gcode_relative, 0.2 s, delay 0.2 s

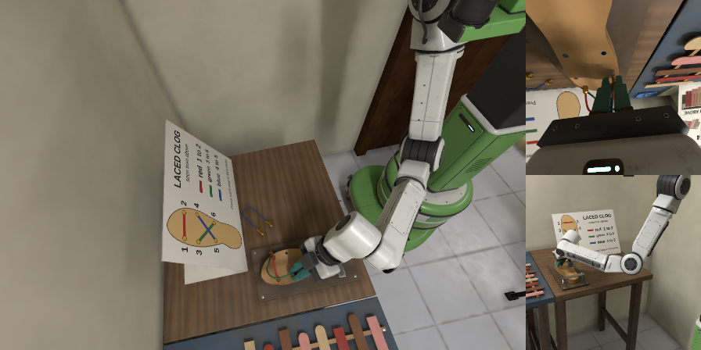R 714 395 69, 57 12 -81, -20 98 0, 10. Base. Camera 772 520 790, -2 -53 -85, -98 16 -7

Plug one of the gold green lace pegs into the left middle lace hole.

G91 G1 X-0.2 Y0.3 Z-4.8 A0.0 B0.0 C0.0 S0.0
